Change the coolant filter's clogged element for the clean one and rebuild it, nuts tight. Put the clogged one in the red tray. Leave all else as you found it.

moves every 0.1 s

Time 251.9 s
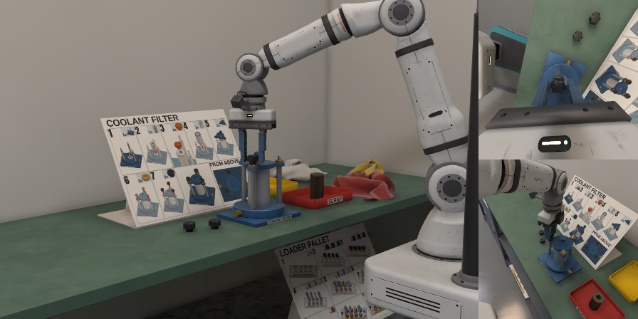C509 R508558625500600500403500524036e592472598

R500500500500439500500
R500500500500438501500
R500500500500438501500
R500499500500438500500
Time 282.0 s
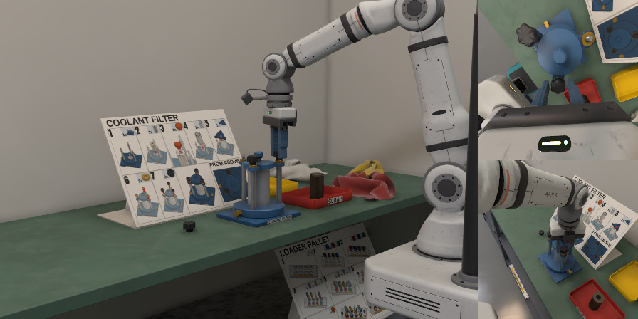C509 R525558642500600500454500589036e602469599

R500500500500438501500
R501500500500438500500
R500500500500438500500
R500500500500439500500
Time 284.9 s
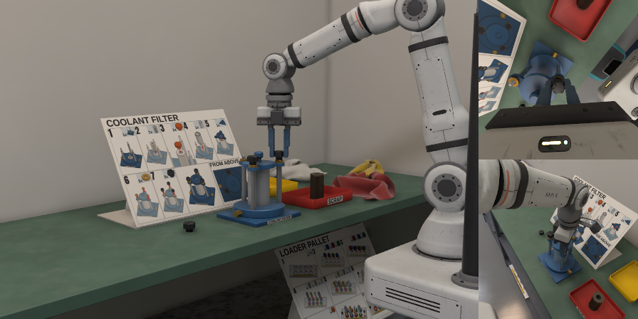C509 R526558642500600500595500470025e602469599

R500500500500562499500
R500500500500562499500
R500500500500562499500
R500500500500562499500
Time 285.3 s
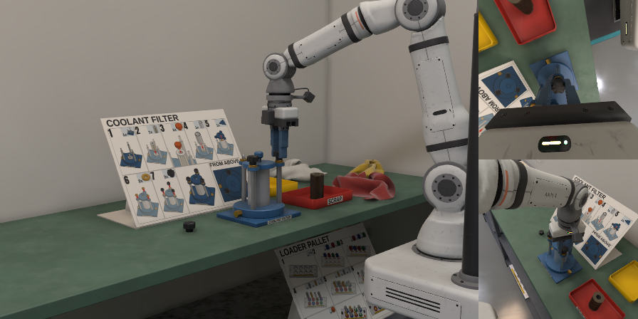C509 R526558642500600500538501408025e603469599

R499500500499562499500
R499500500499561499500
R499500500499561499500
R499500500499562500500
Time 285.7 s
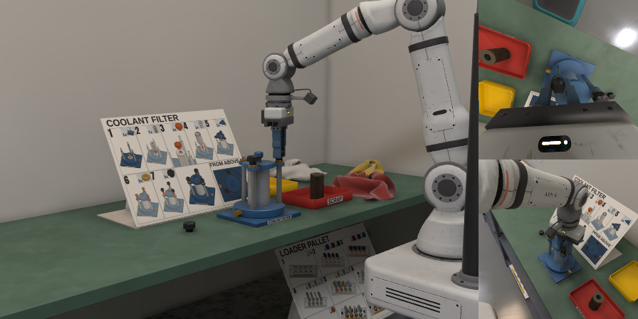C509 R526558642500600500455500411025e602469599

R499500500500562500500
R500500500499562500500
R500500500499562500500
R500500500499562499500
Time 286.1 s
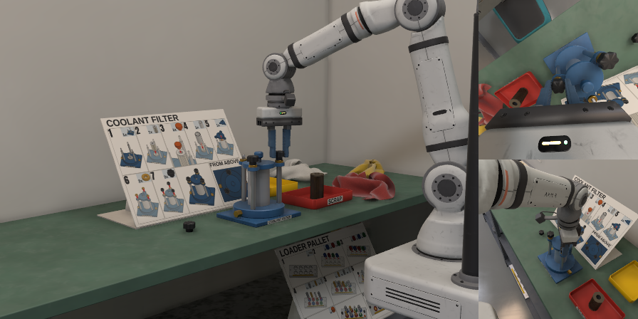C509 R526558642500600500403500478025e603469599

R500500500499562499500
R500500500500562499500
R500500501500562499500
R500500500500562499500
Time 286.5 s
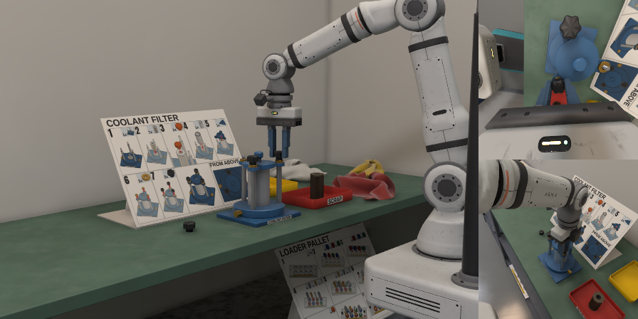C509 R525558642500600500420500560025e602469599

R500500500500562499500
R500500500499561499500
R500500500499561499500
R500500500499558499500
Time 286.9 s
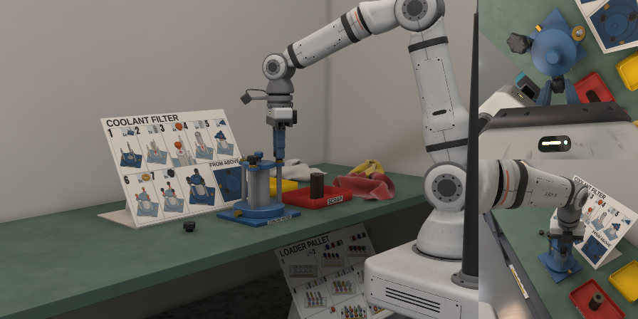C509 R525559642500600500494500600025e602469599

R500500500500538500500
R500500500500516500500
hold
hold
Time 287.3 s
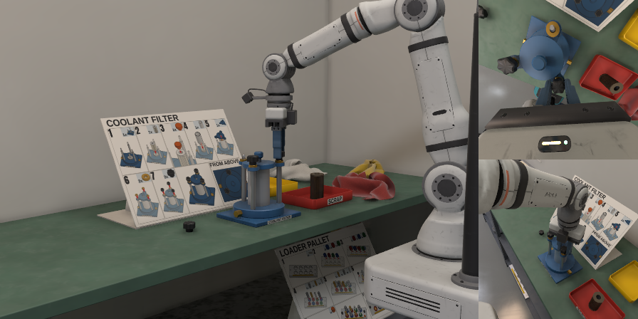C509 R525559642500600500528500596025e602469599

R500500500500499500511
R500500500500494500500
R500500500500475500500
R500500500500453500500
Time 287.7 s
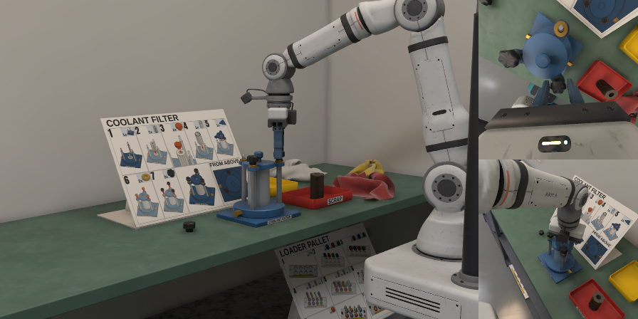C509 R525559642500600500506500600036e602469599

R500499500500441500500
R500499500500439501500
R500500500500438501500
R501500500500438500500
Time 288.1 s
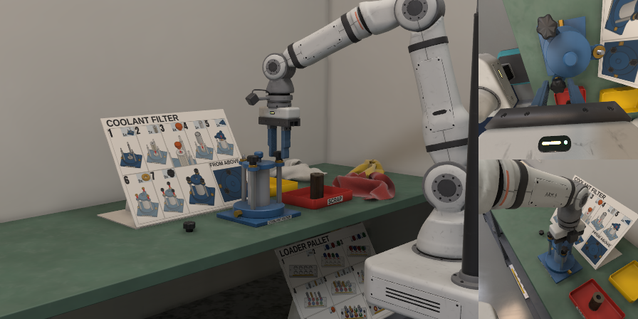C509 R525558642500600500428500569036e602469599

R500500500500438500500
R500500500500438500500
R500500500500438501500
R500500500500439501500
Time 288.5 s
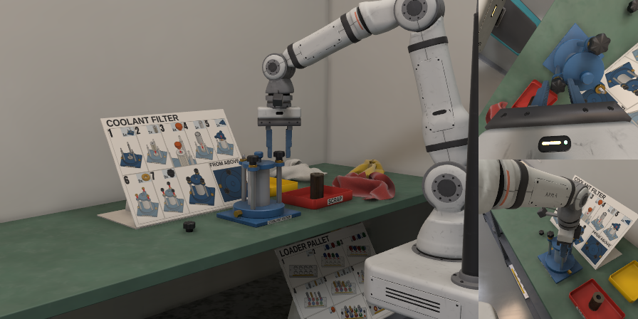C509 R525559642500600500401500489036e602469599

R500500500500439500500
R500500500500438500500
R500500500500438500500
R501499500500438501500
